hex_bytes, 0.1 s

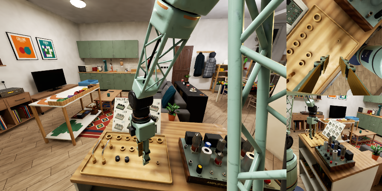R 0 502 410, 4 100 0, 45 -1 -89, 46. Base. Head -17 20. Camera 1485, 0 34 94, 100 0 0

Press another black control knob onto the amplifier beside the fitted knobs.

7387238207FD7FA891BD4800800800800800
